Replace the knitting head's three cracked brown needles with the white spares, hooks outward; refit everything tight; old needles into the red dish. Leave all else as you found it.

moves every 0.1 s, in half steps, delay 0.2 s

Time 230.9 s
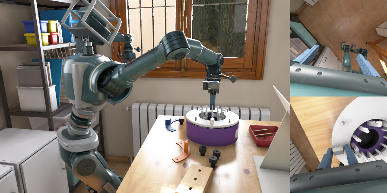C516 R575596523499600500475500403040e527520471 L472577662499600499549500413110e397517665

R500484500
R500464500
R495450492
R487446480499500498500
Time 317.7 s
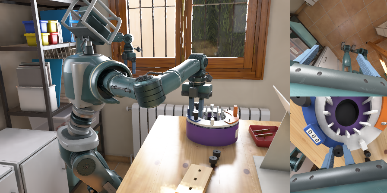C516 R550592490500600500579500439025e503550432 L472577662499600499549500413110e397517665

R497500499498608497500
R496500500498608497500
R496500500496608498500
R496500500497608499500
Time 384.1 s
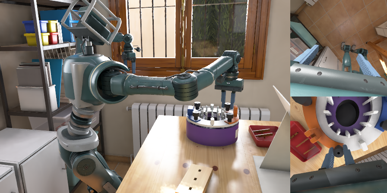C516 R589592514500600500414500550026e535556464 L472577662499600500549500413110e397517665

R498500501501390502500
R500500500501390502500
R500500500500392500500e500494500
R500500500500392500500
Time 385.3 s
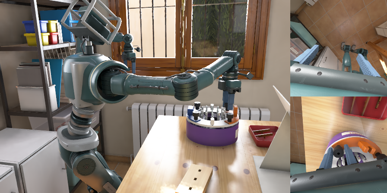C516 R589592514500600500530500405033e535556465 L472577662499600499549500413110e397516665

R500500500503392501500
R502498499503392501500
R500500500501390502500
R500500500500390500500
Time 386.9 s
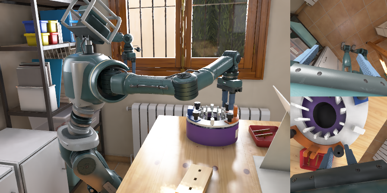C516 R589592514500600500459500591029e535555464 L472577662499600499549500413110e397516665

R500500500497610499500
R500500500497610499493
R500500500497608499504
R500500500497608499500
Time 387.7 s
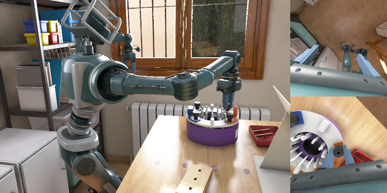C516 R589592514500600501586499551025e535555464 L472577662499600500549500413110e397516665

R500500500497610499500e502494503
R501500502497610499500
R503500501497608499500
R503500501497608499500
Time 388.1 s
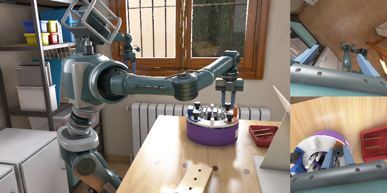C516 R589592514500600500596500471025e535555464 L472577662499600500549500413110e397516665

R503500501499608498500
R503500501499608498500
R502500499496610498500
R502500499496610498500
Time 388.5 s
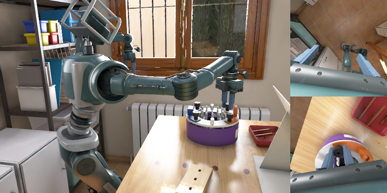C516 R589592514499600501544501410025e535555464 L472577662499600499549500413110e397516665

R502500499496608498500e501494502
R502500499496608498500
R502500499496610498500
R502500499496610500500
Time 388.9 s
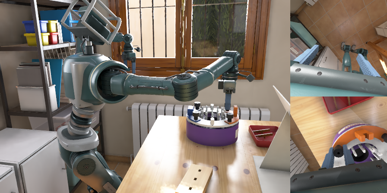C516 R589592514500600501464501407025e535555464 L472577662499600499549500413110e397516665

R502500499496608500500
R502500499497608499500
R502500499497608499500
R502500499497608499500
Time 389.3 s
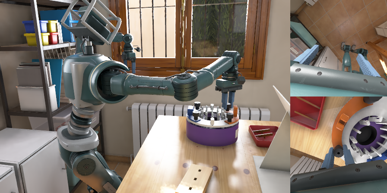C516 R589592514500600501407501463025e535556464 L472577662500600499549500413110e397516665

R502500499497602499500e502496503
R502500499497564499500
R501500497498522501500
hold
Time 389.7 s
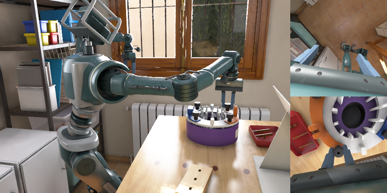C516 R589592514500600501409500542025e535556464 L472577662500600500549500413110e397516665

hold
R502500499498454501510
R502500499498408501507
R500500500501390502500
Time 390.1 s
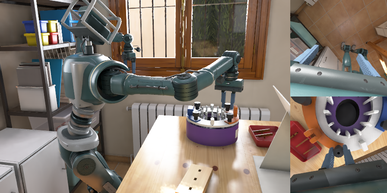C516 R589592514500600501414500550025e535556464 L472577662499600499549500413110e397516665

R500500500501390502500
R499500498501392502500
R500500500501390502500
R500500500501390502500e500496500
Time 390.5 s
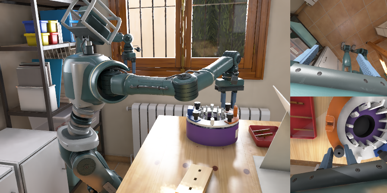C516 R590592514500600500403500477032e535556464 L472577662499600499549500413110e397516665

R500500500501392502500
R500500500503392501500
R500500500503390501500
R500500500501390502500
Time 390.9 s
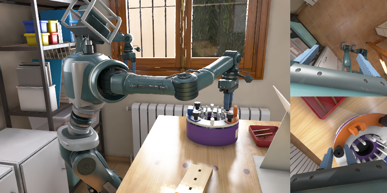C516 R589592514500600500442500418032e535555465 L472576662500600499549500413110e397516665

R500500500501392502500
R500500500503392501500
R500500500503390501500
R500500500500390500500e496492498
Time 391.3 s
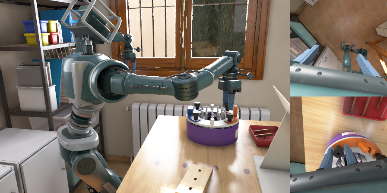C516 R589592514499600500531500405032e535556465 L472577662499600499549500413110e397516665

R500500500500392500500
R500498500501392502500
R500500500501390502500
R500502500501390502500
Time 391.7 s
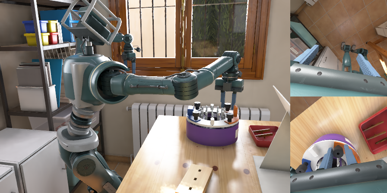C516 R590592514500600499587499450032e535555464 L472577662499600500549500413110e397517665

R500500500501406502488
R500500500501484502500
R500500500500566500500
R500500500499604498500
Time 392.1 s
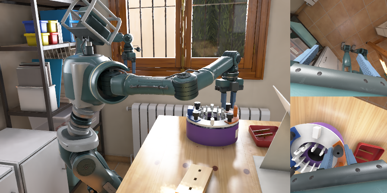C516 R589592514500600500593500536028e535555464 L472577662499600500549500413110e397517665

R500500500499610498500
R502500499499610498492e499494498
R502500499499610498500
R502500499496610498500
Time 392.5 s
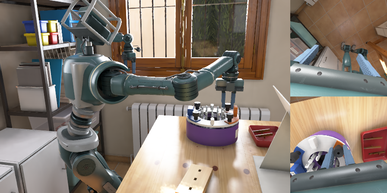C516 R589592514500600500596500473026e535556464 L472577662499600500549500413110e397517665

R502500499496610498500
R502500499496610498500
R502500499496610498500
R502500499496610498500
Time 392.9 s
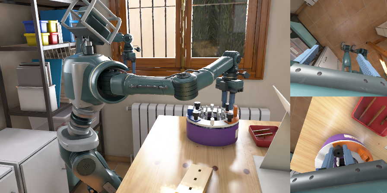C516 R589592514499600501544501410026e535555464 L472577662499600499549500413110e397517665

R502500499496606498500
R502500499497586499500
R502500499496564500500
R502500499496556500500
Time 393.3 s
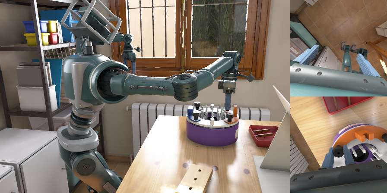C516 R589592514500600501464501407026e535556464 L472577662499600499549500413110e397517665

R502500499497556499500e501494502
R502500499497554499500
R502500499496552500500
R502500499496540500500
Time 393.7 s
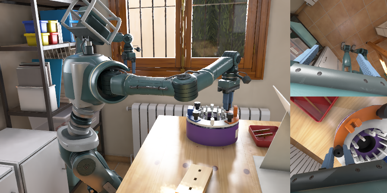C516 R589592514500600501427501432026e535556464 L472576662500600500549500413110e397516665

R500500500500494500500
hold
hold
hold
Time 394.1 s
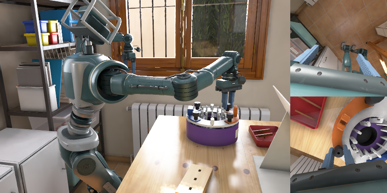C516 R589592514500600501414501449026e535556464 L472577662499600499549500413110e397516665

hold
R500500500500514500500
R500500500500530500500
R500500500500540500500
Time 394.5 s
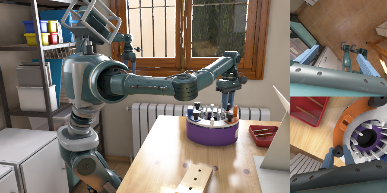C516 R589592514500600501415501447026e535556464 L472577662499600499549500413110e397516665

R500500500500540500500
R500500500500526500500
hold
hold
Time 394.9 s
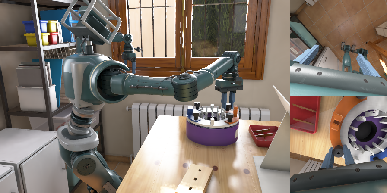C516 R589592514501600501405501470026e535556464 L472577662499600499549500413110e397516665

R500500500498504501513
hold
R500500500500502500500
hold
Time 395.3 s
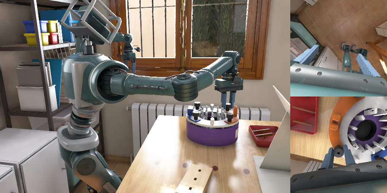C516 R589592514500600501404501472032e535556464 L472577662499600499549500413110e397516665

R500496500
R500478500
R497454499
R481432493
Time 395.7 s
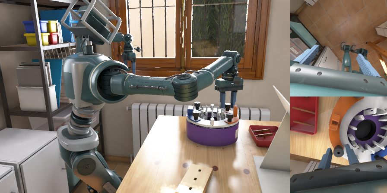C516 R589592514501600501404501472039e535556464 L472577662499600499549500413110e397516665

R462418484e484458479
R438414473e469444458
R420420468498500501540e461456449
R420436468499500503540e465472456
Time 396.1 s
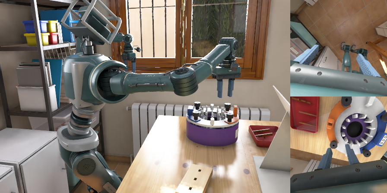C516 R583576512501600501404501472039e534550462 L472577662499600499549500413110e397516665

R429448469499500503540e462472458
R432456472499498503540e458468460
R433462473499498503540e458470463
R437470476500500500540e457472466
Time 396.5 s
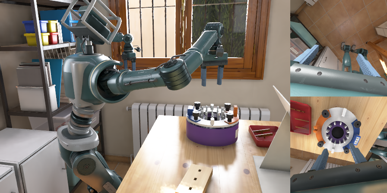C516 R566562505501600501404501472066e525542452 L472577662499600499549500413110e397516665

R452486481500500500500e466486472
R468502487e479500482
R487506494
hold
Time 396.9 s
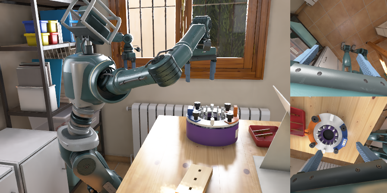C516 R554557499501600500404501472102e516537445 L471577662499600499549500413110e397516665

R500500500
hold
hold
hold
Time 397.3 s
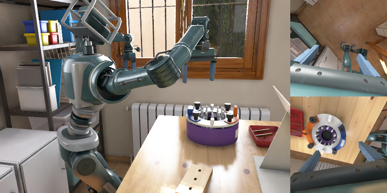C516 R553558499500600500404500472110e515537443 L472577662499600499549500413110e397516665

hold
hold
hold
hold
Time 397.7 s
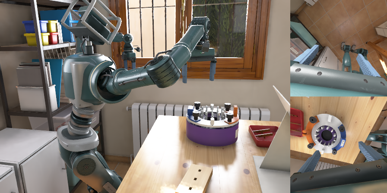C516 R553558499500600500404500472110e515537443 L472577662499600499549500413110e397516665

done
